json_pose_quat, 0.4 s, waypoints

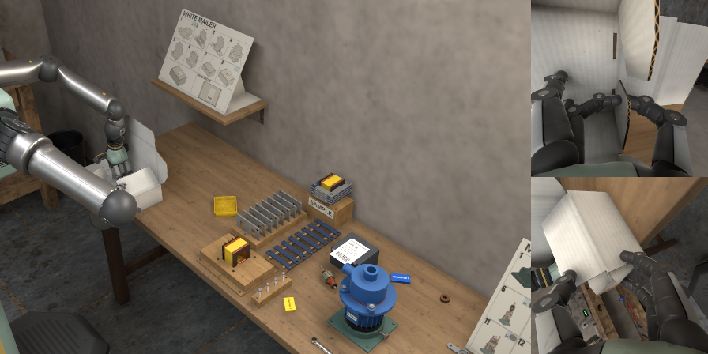R 415 -139 863, 60 56 -57, -42 -39 -82, 95, tips 0 -73 141, 23 10 147, 0 40 147, -23 9 147. L 528 92 832, 1 20 -98, 5 98 20, 0, tips 0 13 129, 23 -78 145, 0 -4 130, -23 -78 145. Base. Camera -365 -1658 2160, 57 58 -58, 72 -69 2
{"right": {"position": [0.415, -0.139, 0.863], "rotation": [0.423, -0.813, 0.354, -0.185], "gripper": 0.095, "thumb": [0.000, -0.073, 0.141], "index": [0.023, 0.010, 0.147], "middle": [0.000, 0.040, 0.147], "ring": [-0.023, 0.009, 0.147]}, "left": {"position": [0.528, 0.092, 0.832], "rotation": [0.001, 0.023, 0.995, 0.099], "gripper": 0.000, "thumb": [0.000, 0.013, 0.129], "index": [0.023, -0.078, 0.145], "middle": [0.000, -0.004, 0.130], "ring": [-0.023, -0.078, 0.145]}, "base": [0.000, 0.000, 0.000]}

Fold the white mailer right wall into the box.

{"right": {"position": [0.441, -0.135, 0.863], "rotation": [0.402, -0.860, 0.285, -0.134], "gripper": 0.057, "thumb": [0.000, -0.033, 0.144], "index": [0.023, 0.009, 0.147], "middle": [0.000, 0.039, 0.147], "ring": [-0.023, 0.005, 0.145]}, "left": {"position": [0.527, 0.094, 0.824], "rotation": [-0.001, 0.023, 0.993, 0.115], "thumb": [0.000, 0.005, 0.125], "index": [0.023, -0.079, 0.145], "middle": [0.000, 0.009, 0.122], "ring": [-0.023, -0.077, 0.145]}}
